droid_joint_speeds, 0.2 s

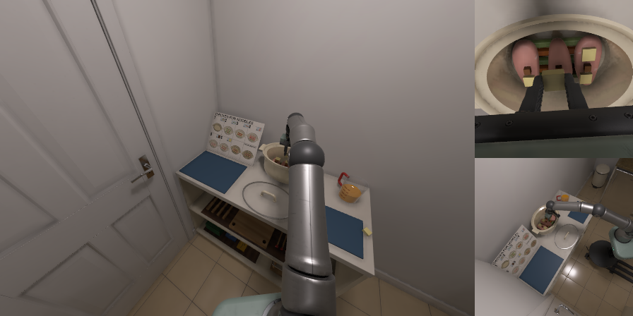R joints 14 54 -6 49 2 69 18, 726 -219 189, 11 -10 -99, 58 81 -2, 29. Torso joints 565. Base. Head -5 38. Camera 19 142 739, 78 -7 -62, -9 -100 0

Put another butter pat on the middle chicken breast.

[0.03, 0.35, 0.01, -0.61, 0.05, 0.25, 0.09, 0.76, 0.000, 0.000, 0.000, 0.00, 0.00, 0.00]
